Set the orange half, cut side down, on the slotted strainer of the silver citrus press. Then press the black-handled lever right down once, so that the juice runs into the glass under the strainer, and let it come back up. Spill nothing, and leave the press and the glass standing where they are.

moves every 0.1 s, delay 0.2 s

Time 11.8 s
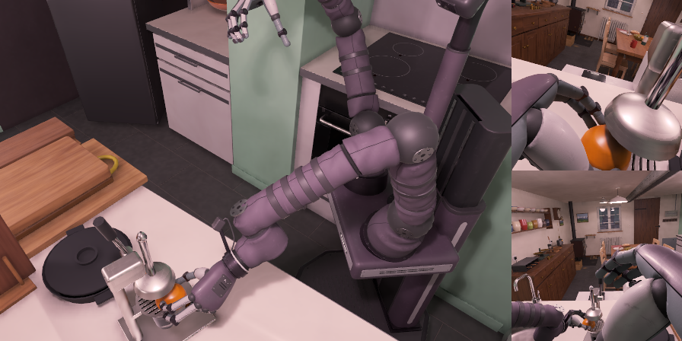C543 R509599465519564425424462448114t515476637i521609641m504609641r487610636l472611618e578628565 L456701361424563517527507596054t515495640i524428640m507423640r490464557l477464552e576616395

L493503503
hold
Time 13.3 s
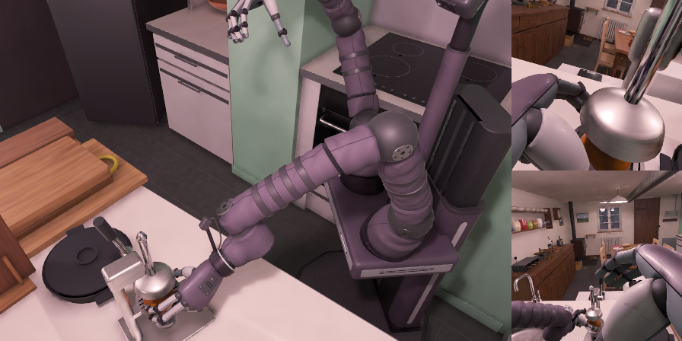C543 R509599465520564425424462448114t515476637i521609641m504609641r487610636l472611618e578628565 L450703363424563517527507596075t515504640i524413641m507413640r491466563l478468559e569618398

L510498497r500501502
L517497496
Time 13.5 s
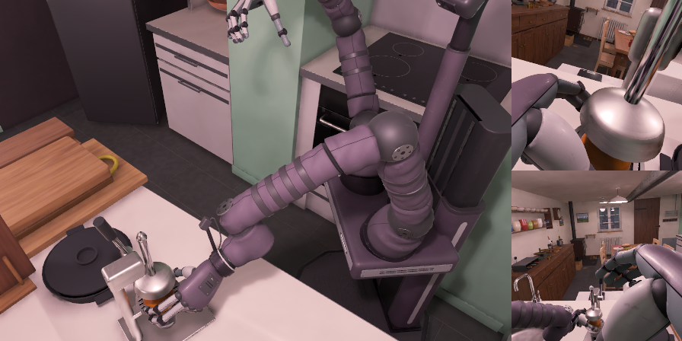C543 R509599465520564425424462448114t515476637i521609641m504609641r487610636l472611618e578628565 L450703363424563517527507596083t515508640i524409641m507409640r491467568l478468561e569618398

L526496493
L533494491
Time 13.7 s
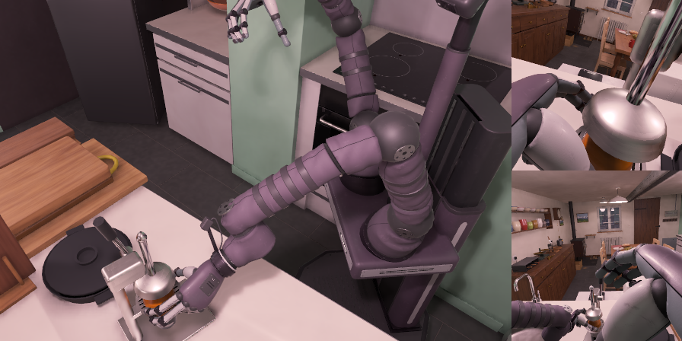C543 R509599465520564425424462448114t515476637i521609641m504609641r487610636l472611618e578628565 L451703363424563517527507596086t515509640i524408640m507408640r491468570l478468562e570618398

L541492488500502499500
L546489486499504498500
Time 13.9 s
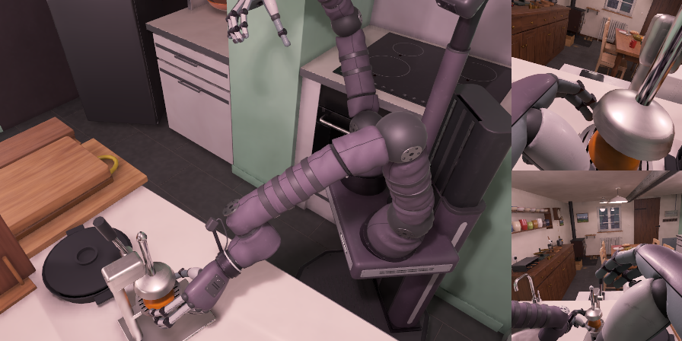C543 R509599465520564425424462448114t515476637i521609641m504609641r487610636l472611618e578628565 L454702362424563517527507596086t515509640i524408640m507407640r491468570l478468562e574617396

L544486485499508497500
L539484485499510497500
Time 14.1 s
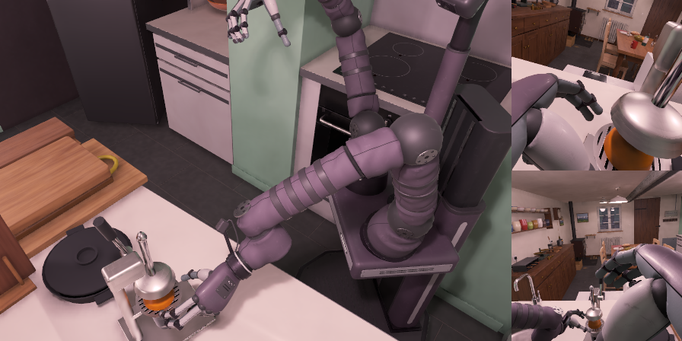C543 R509599465520564425424462448114t515476637i521609641m504609641r487610636l472611618e578628565 L461701360424563517527507596086t515509640i524408640m507407640r491468570l478468562e580616392

L530485487499511497500
L521487491499509498500
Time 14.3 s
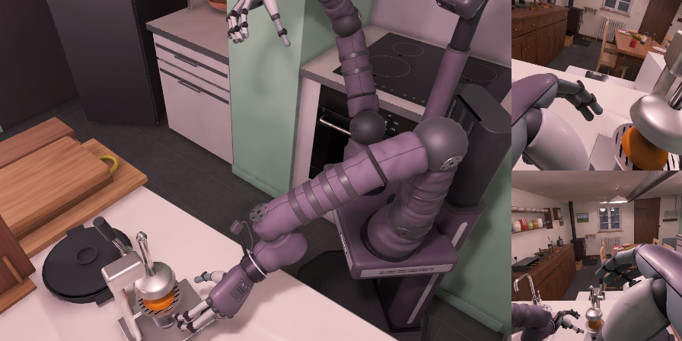C543 R509599465520564425424462448114t515476637i521609641m504609641r487610636l472611618e578628565 L469699357426564519530507595086t515509640i524408640m507407640r491468570l478468562e590615387

L512491494499506499500
hold
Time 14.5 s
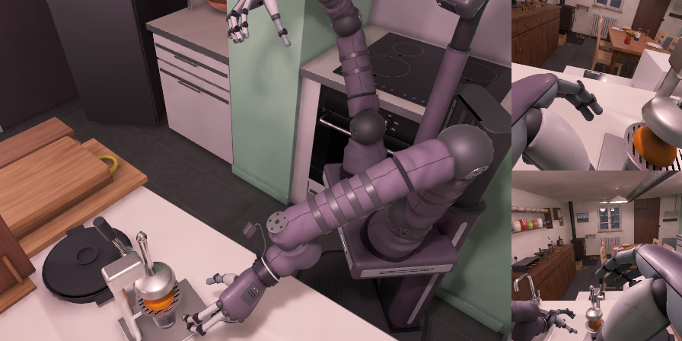C543 R509599465520564425424462448114t515476637i521609641m504609641r487610636l472611618e578628565 L474697355428566523536507593086t515509640i524408640m507407640r491468570l478468562e599616382

hold
hold
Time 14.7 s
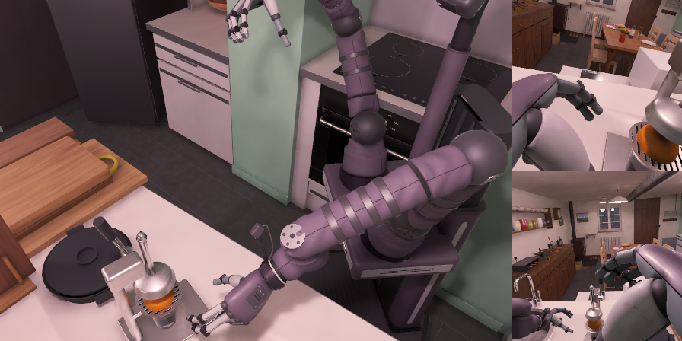C543 R509599465520564425424462448114t515476637i521609641m504609641r487610636l472611618e578628564 L477695354430566526540507591086t515509640i524408640m507407640r491468570l478468562e603617380

hold
hold
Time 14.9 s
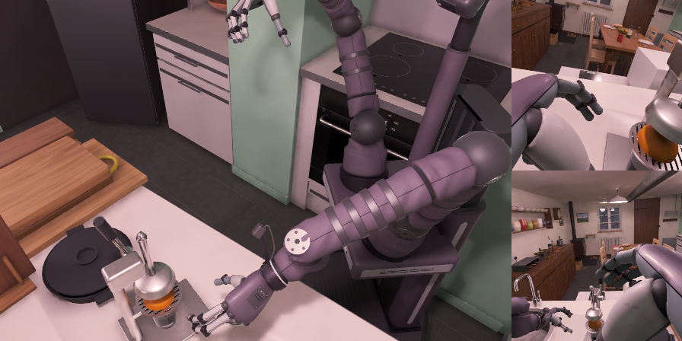C543 R509599465520564425424462448114t515476637i521609641m504609641r487610636l472611618e578628564 L477695354430567526541507591086t515509640i524408640m507407640r491468570l478468562e604617380

hold
L501499501
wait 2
L501499501t500501500i499499500
Lt500504500i499495500m499497500r500501506l500501502
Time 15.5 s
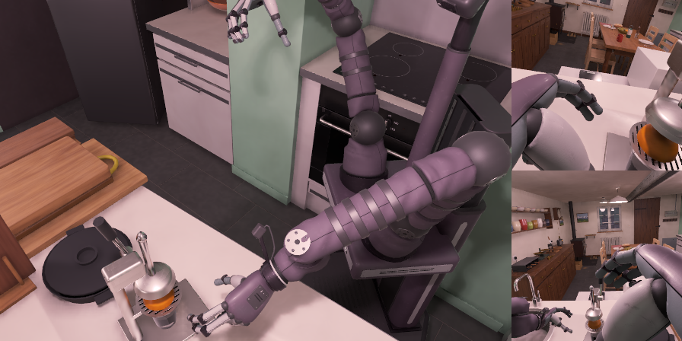C543 R509599465520564425424462448114t515476637i521609641m504609641r487610636l472611618e578628564 L477695354430567526541507591086t515509640i524408640m507407640r491468570l478468562e604617380

Lt500509500i498489501m499491501r499496531l500505518
Lt500511498i498486500m498487500r497470556l495490549
Lt500511498i498489500m498487500r496430555l493448558
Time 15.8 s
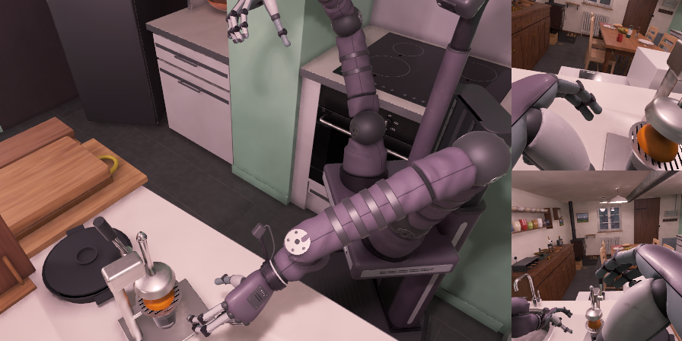C543 R509599465520564425424462448114t515476637i521609641m504609641r487610636l472611618e578628564 L477695354430567526541507591092t515512640i523404641m506405640r491469575l478469564e604617380

Lr498430531l494419533
Ll496438505
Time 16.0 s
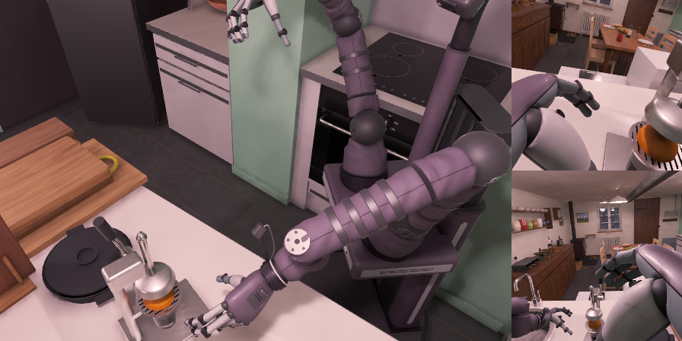C543 R509599465520564425424462448114t515476637i521609641m504609641r487610636l472611618e578628564 L477695354430567526541507591109t515520639i522394641m505396641r489452619l475467602e604617380

Lr500483499l502471493
Ll502492496
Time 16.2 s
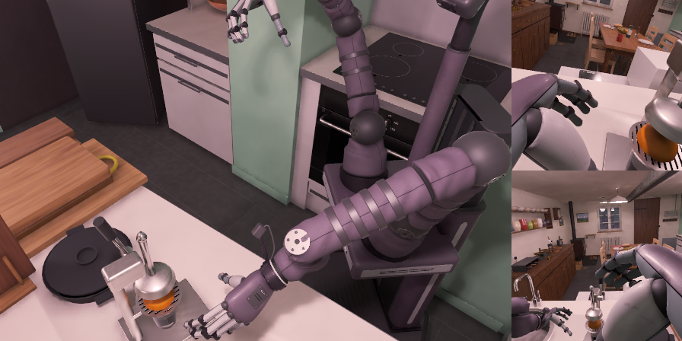C543 R509599465520564425424462448114t515476637i521609641m504609641r487610636l472611618e578628564 L477695354430567526541507591114t515525637i521391641m504391641r488399637l470405625e604617380

Ll502496498
hold
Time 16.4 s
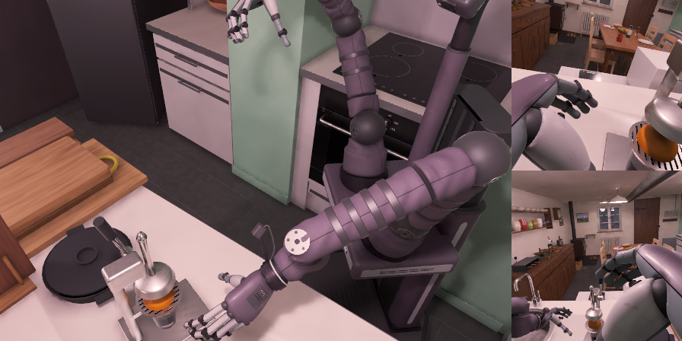C543 R509599465520564425424462448114t515476637i521609641m504609641r487610636l472611618e578628564 L477695354430567526541507591114t515524637i521391641m504391641r488391636l471391619e604617380

hold
Le498498503
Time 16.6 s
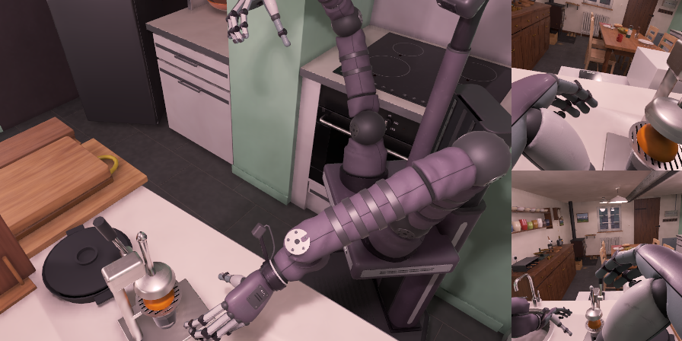C543 R509599465520564425424462448114t515476637i521609641m504609641r487610636l472611618e578628564 L477695354430567526541507591114t515525637i521391641m504391641r488390636l472390619e604617380

hold
Lt500496502i500502500m500502500r500503500l500502501
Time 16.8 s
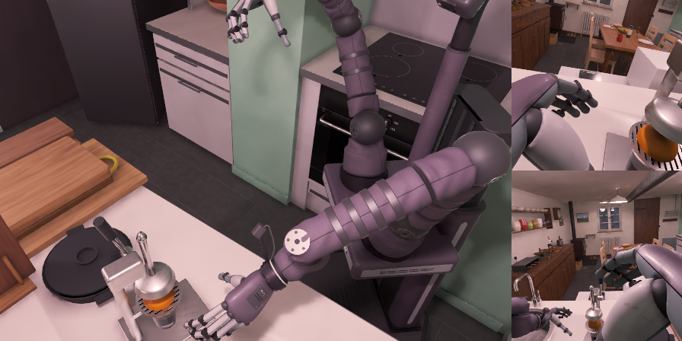C543 R509599465520564425424462448114t515476637i521609641m504609641r487610636l472611618e578628564 L477695354430567526541507591114t515525637i521391641m504391641r488390636l472389618e604617380

L500494499501502502500t500481503i500512500m500512500r500512500l501511503
L498486497501504505500t500482502l501510502e502499503
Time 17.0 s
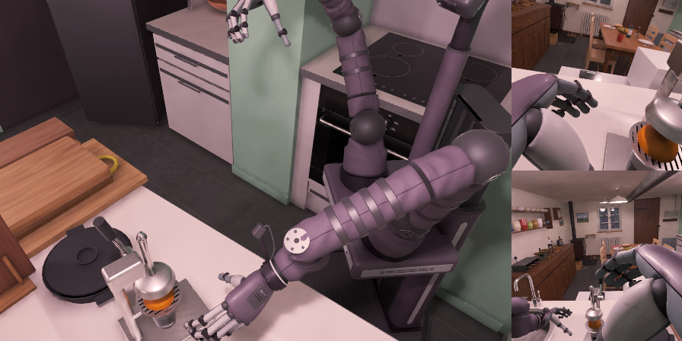C543 R509599465520564425424462448114t515476637i521609641m504609641r487610636l472611618e578628565 L477695354430567526541507591114t515525637i521391641m504391641r488390636l472389618e603616381

L496479494502505508500t500487500i500511500m500511500r500511500l500513500e501498506
L495475493502506508500t500491500i500511500m500512500r500511500l500511500e500498507
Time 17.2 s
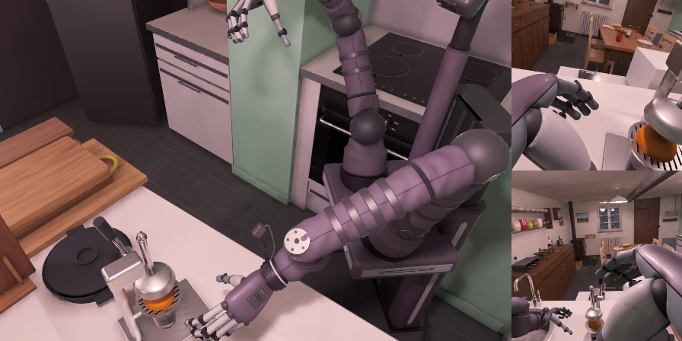C543 R509599465520564425424462448114t515476637i521609641m504609641r487610636l472611618e578628565 L477694354430566528542507590098t515512640i521399641m504398641r488398636l473397621e603616381

L494472493503507509500t500490500i500511500m500512500r500511500l500512500e499498505
L493471493503507509500t500496500i500511500m500512500r500512500l500511500e500499501
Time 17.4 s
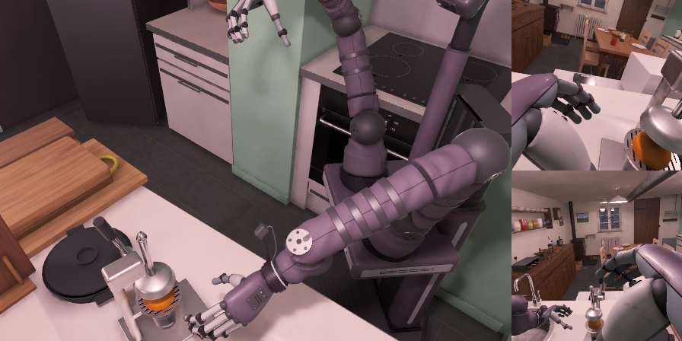C543 R509599465520564425424462448114t515476637i521609641m504609641r487610636l472611618e578628565 L476691353428562530544508589085t515505640i521405641m504405641r488404636l473405621e604616381

L492469492503507509500t500497500i500505500m500505500r500505500l500504500
L486460492504508511500t500498500i500505500m500505500r500505500l500503500
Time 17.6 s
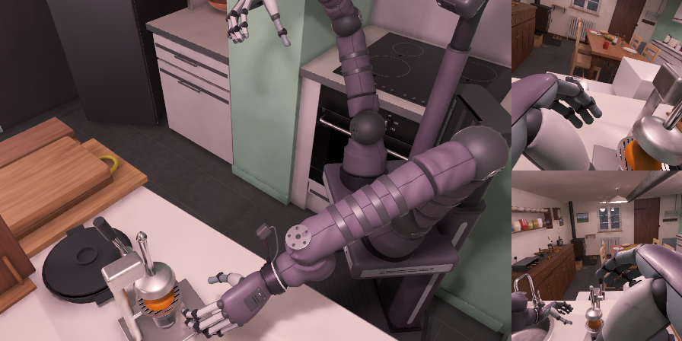C543 R509599465520564425424462448114t515476637i521609641m504609641r487610636l472611618e578628565 L475686352426558534548509587070t515498640i521413641m504413641r488412636l473412621e603616382

L480450491505510512500i500504500r500504500
L473443492506512512500t500498500
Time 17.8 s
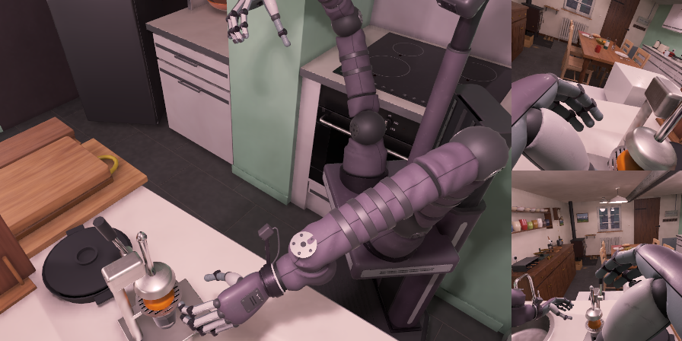C543 R509599465520564425424462448114t515476637i521609641m504609641r487610636l472611618e578628565 L473681351425553539551510586066t515498640i521417641m504417641r488416636l473415621e603616382

L467441494506512510500t500498500m500501499
L461443498506511506500t500499500m500501500
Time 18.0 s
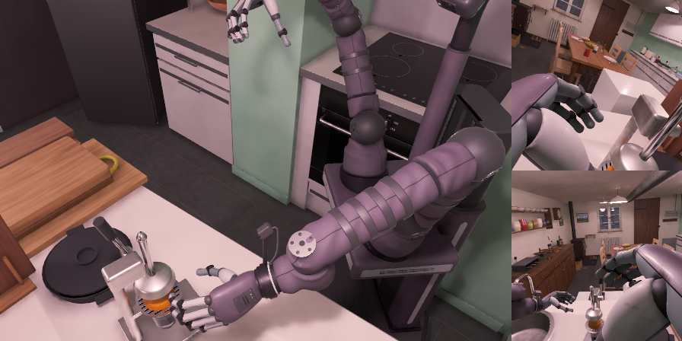C543 R509599465519564425424462448114t515476637i521609641m504609641r487610636l472611618e578628565 L469672350424547545555511583061t515496640i521420641m504420641r488419636l473417621e602616382

L457445502506509502500t500498500i500503500m500502500
L453448506506508498500t500501500i500501500m499500500
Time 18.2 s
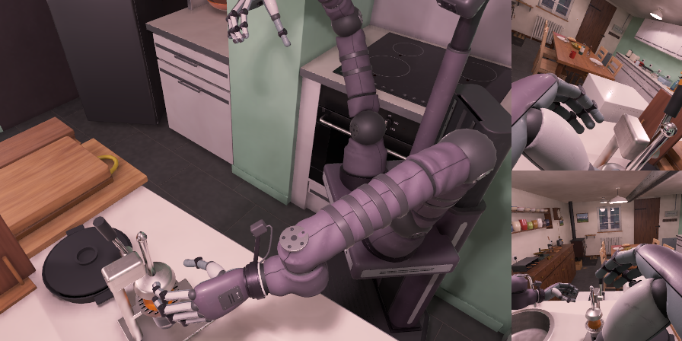C543 R509599465519564425424462448114t515476637i521609641m504609641r487610636l472611618e578628565 L463661349425541552561511579059t515495640i521420641m504420640r488420636l473417621e597616381

L450451510506507495500m500499500
L449461517505505493500i500499500m500499500
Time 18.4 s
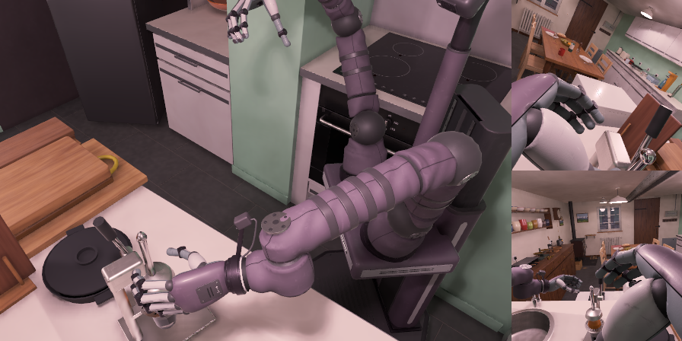C543 R509599465519564425423462448114t515476637i521609641m504609641r487610636l472611618e578628565 L455652350428539558565509575057t515494640i521422641m504421641r488420636l473417621e591617381

L451472525504503493500
L458490535502502495500
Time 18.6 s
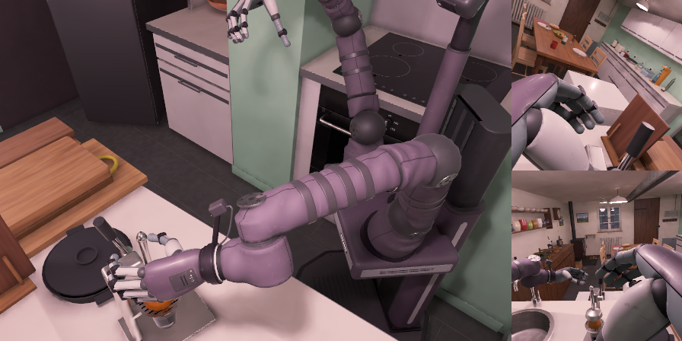C543 R509599465519564425423462448114t515476637i521609641m504609641r487610636l472611618e578628565 L447644352432539562569504572059t515495640i521421641m504420641r488420636l473417621e583619381

L465504542
L472515546
